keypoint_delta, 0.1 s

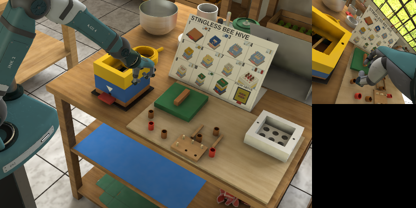R -15 884 1142, 0 100 2, 80 -2 60, 14, tips 17 25 107, 18 66 108, 6 44 74. Base. Camera 1053, 2 66 75, 100 -4 0

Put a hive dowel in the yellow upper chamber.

R532523455502500504495501493t500504499i500498500m500500500 B500500500
